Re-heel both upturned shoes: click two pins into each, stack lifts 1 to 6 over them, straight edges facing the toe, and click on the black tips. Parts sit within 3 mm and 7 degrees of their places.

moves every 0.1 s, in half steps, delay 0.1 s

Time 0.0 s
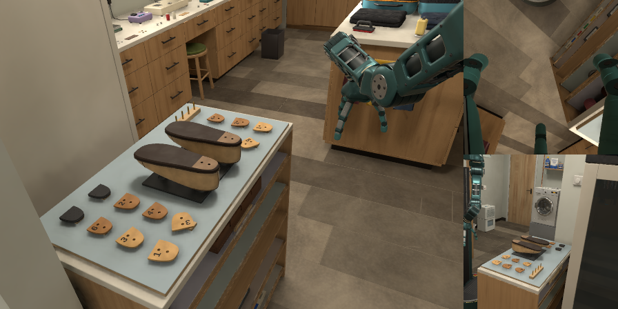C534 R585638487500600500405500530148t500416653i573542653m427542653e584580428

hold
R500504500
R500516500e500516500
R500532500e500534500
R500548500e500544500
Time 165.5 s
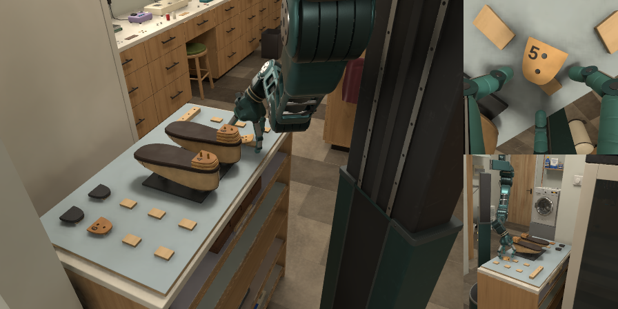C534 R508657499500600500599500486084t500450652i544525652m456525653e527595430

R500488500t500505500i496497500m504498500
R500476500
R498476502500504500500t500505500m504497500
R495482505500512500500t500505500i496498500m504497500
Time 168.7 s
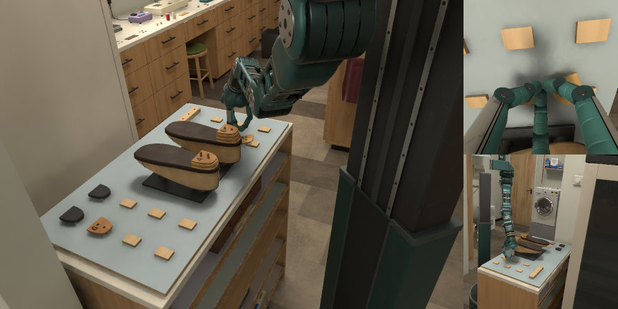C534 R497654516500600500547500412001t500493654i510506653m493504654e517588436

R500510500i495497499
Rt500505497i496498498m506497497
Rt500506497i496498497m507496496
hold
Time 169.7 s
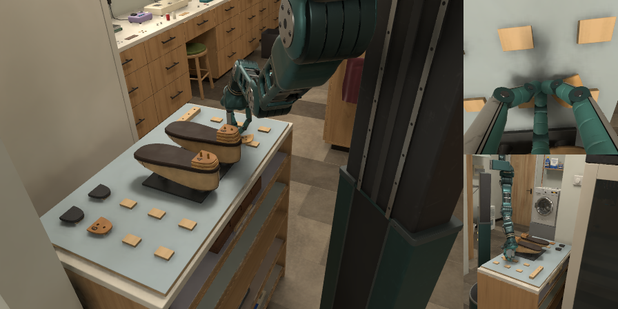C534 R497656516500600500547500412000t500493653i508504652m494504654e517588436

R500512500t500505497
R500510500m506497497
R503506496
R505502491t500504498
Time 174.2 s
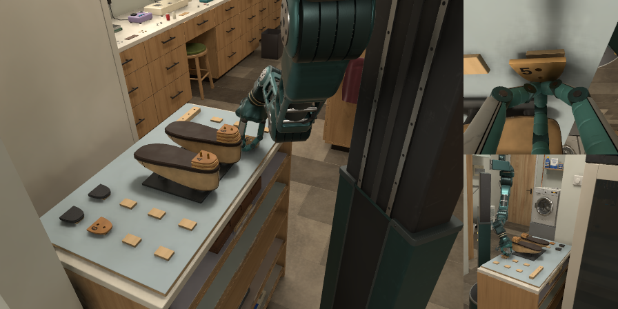C534 R503658492477594475548489413000t500494652i506503651m495503652e527599426

R497482495t500534474i463479461m539477458
R498472498t500536470i461477455m542476452
R500468500t500532475i465480464m538478461
R500478500t500526481i471483473m532482470
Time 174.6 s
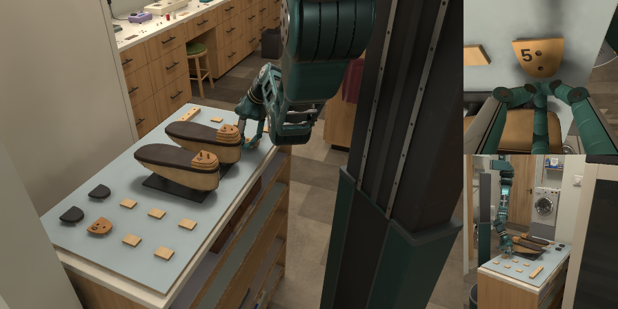C534 R502654491477594475548489413000t500494652i505503651m495503652e527600424

Rt500521486i477487481m526485479
Rt500514491i485491488m518489486
Rt500508495i492496494m511494493
Rt500504497i497498497m506497496
R503500505502496500500t500494499i505503500m496502499
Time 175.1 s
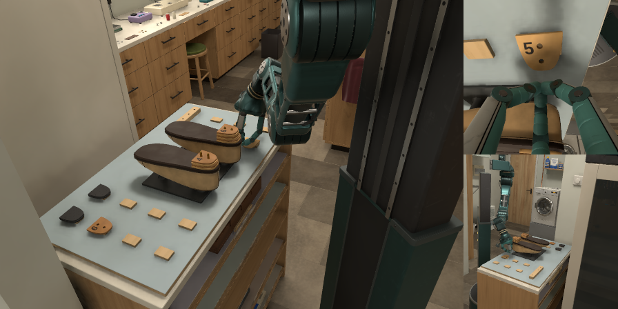C534 R502651491477594475548489413000t500493652i507504651m494503652e527600425

R505500509504490499500t500475501i520512502m479512502
R508498513507482497500t500465501i530517502m468519502
R508498513508478497500t500469500i527515501m471517501
R510500514510474498500t500484499i516509500m483510499
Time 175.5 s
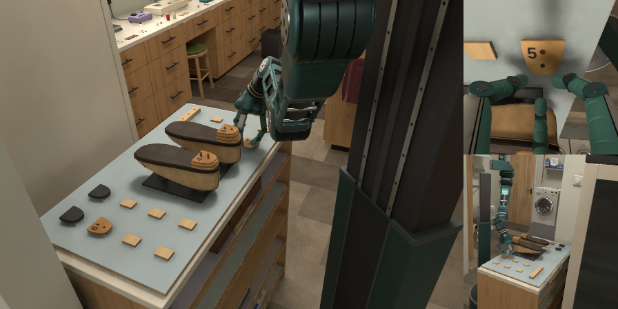C534 R503651493481595476556491418049t500465653i527516653m472516654e527598426

R510500514513470496500
R508500515515470496500t500500501i501501500m499501500
R508502513513470496500m501500500
R508502511513470496500t500501500
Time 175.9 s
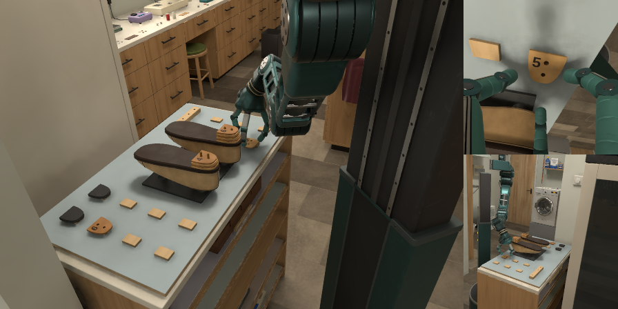C534 R505652497488598482572496431071t500456652i537522653m462522653e527596429

R506500511513470496500t500501500
R507502509513470496500
R505502507513470496500t500501500i499500500m501499500
R503504505513470496500t500501500i499499500
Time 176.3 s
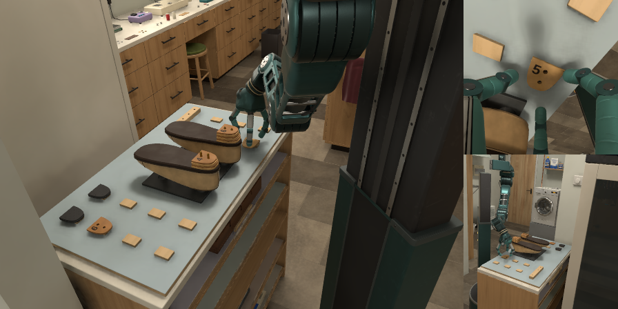C534 R507652499494599489586499448069t500457653i537522653m462522653e527595430

R501504504513474496500t500501500
R502506502510476498500
R502506500508480497500
R502504500506484499500
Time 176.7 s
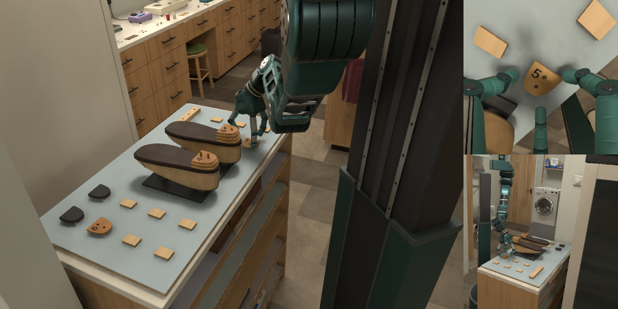C534 R508653500498600497594500466068t500458653i536521653m463521653e527595430

R500504500504488499500
R500504500502492498500
R500502500502494498500
hold
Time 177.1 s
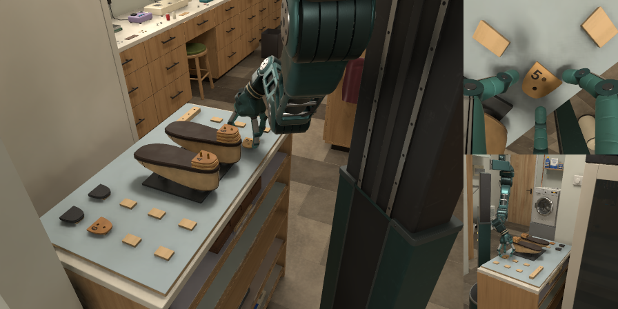C534 R508654500500600500596500473067t500458653i536521653m463521653e527595430

hold
R498516498t500503500i497498500m503498500
R498528498500502500500t500509500i492495500m508495500
R500522498t500512500i489494500m511494500
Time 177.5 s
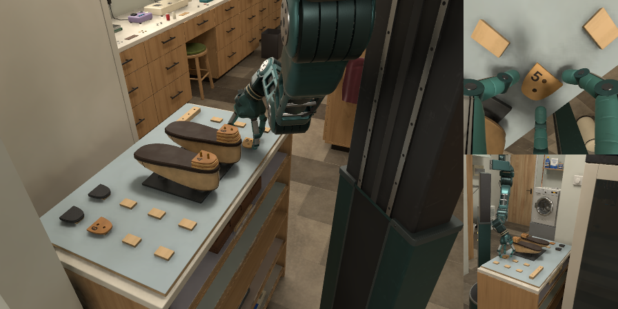C534 R508656500500600500597500474064t500460653i535520653m465520653e527596430

Rt500503499i496498499m504498499
R500500500t500507498i490494497m510494497
Rt500511496i485491494m515491494
Rt500514496i483490493m518490493
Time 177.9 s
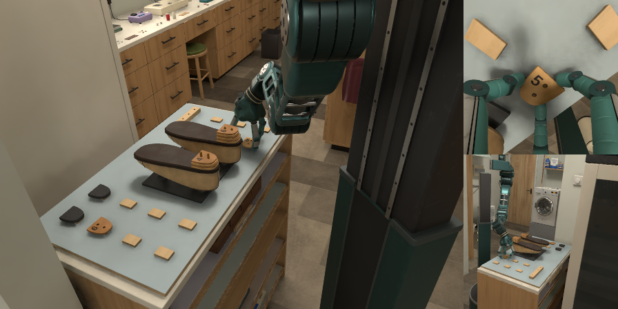C534 R508658500500600500596500474048t500467652i527516652m472516652e527596429

R500500500
hold
hold
R500494500i486492495
R500488500
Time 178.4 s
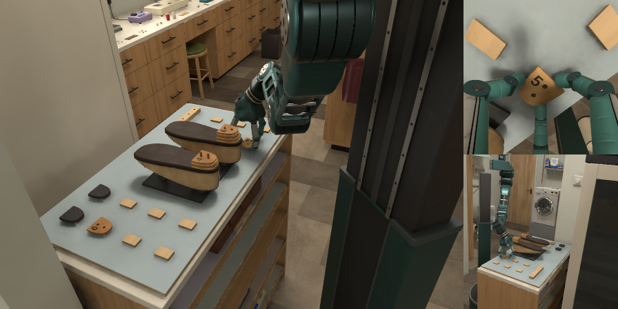C534 R508658500500600500596500474046t500468652i526515652m472516652e527596429

R500472498500498500500
R498456498500492500500
R495432495500482500500
R487412490500474500500
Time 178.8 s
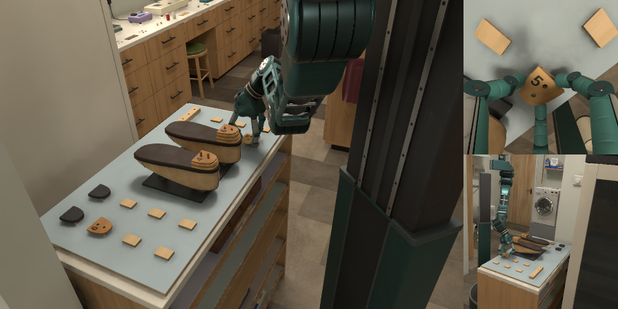C534 R508652500500600500597500476046t500468652i526515652m473516652e527596429

R475404480500470500500
R458408468498470500500
R442422455498472500500
R429438445498474500500
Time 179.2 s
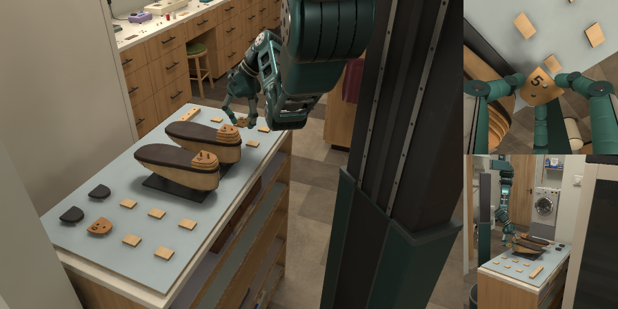C534 R502633496500600501600500496046t500468652i526515652m473516652e525594431

R420460438498478500500
R417474433498480500500
R415488431498482500500
R415496433500482502500
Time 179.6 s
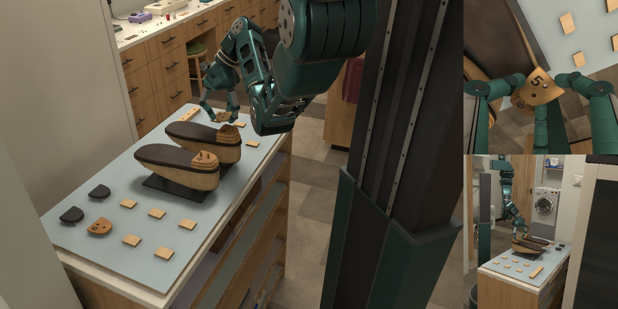C534 R486624483500600500599500513046t500468652i526515652m473516652e517596428

R413500433500482502500
R413500433498480500500
R413500431498476500500
R413500431500474500500
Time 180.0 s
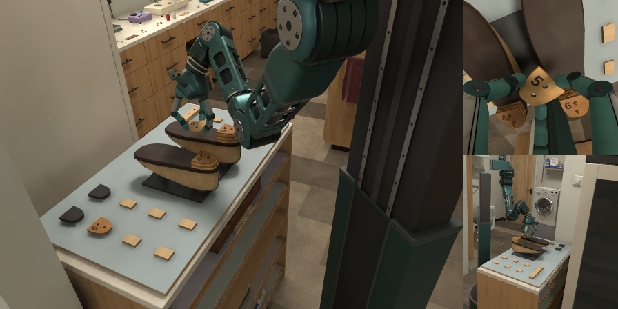C534 R468623469500600500596500527046t500468652i526515652m473516652e508598422

R413500433500470502500
R413502433500466502500t500513496m516489494
R417504435500464502500m516489494
R422508438500464500500m516489493
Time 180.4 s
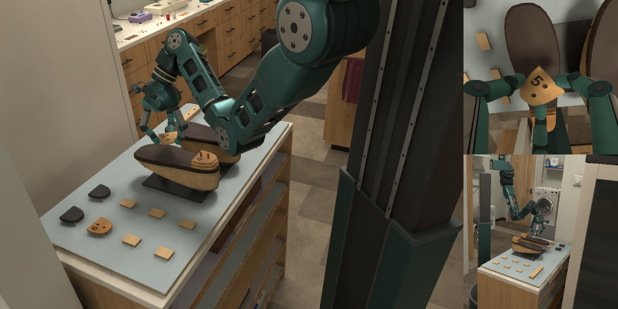C534 R449623455500600500588500547046t500468652i526515652m473516652e498598416

R431514447498464500500m516489493
R442520455498464500500m515489493
R453528463500462502500m515489493
R458532468500462502500m515489493
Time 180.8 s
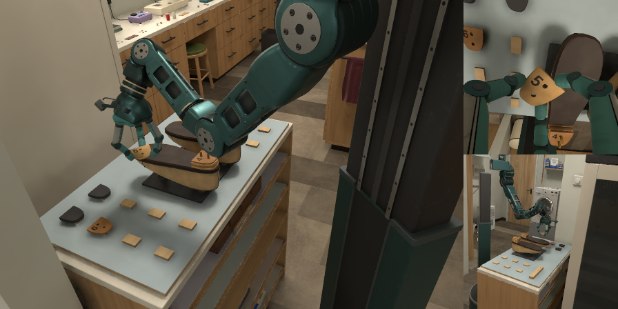C534 R434626443501600500573499569046t500468652i526515652m473516652e489596413

R464538470500464502500m515489493
R469544475500464502500m515489494
R475550480500464500500m515489494
R478554483500462500500m515489494
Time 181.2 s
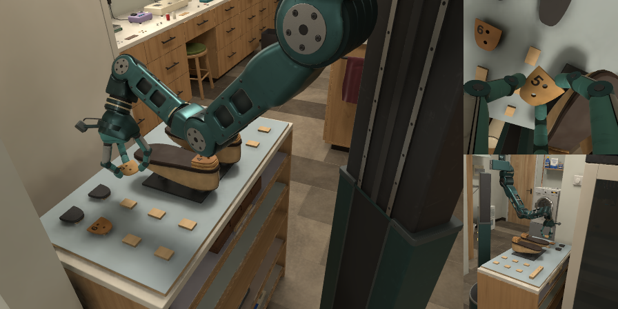C534 R426634437500600500551500586046t500468652i526515652m473516652e484593411

R484558487500464500500m515489493
R487558490500468502500m515489493
R493552495500472502500m515489493
R494544497500476500500m515489494
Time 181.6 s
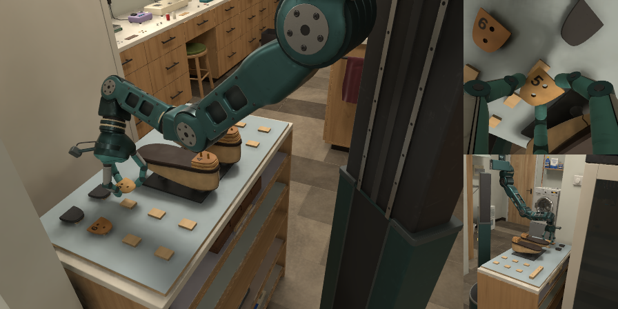C534 R422647434500600500527500596046t500468652i526515652m473516652e479590411

R498534500500484500500m515489494
R500526500m515489494
R502514500m515489493
R500504500m515489493
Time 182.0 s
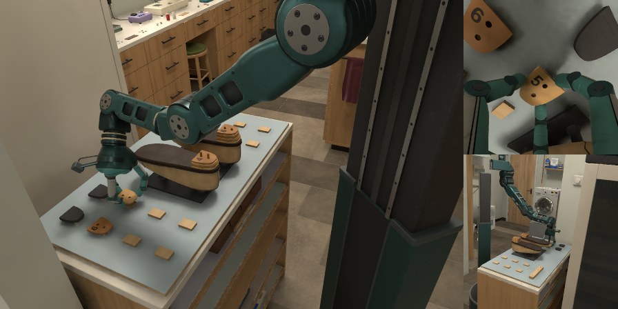C534 R422654434500600500515500599046t500468652i526515652m473516652e477586412

Rm515489493
Rm515489494
Rm515489494
R500500500500498500500m515489494
R500502500m515489494
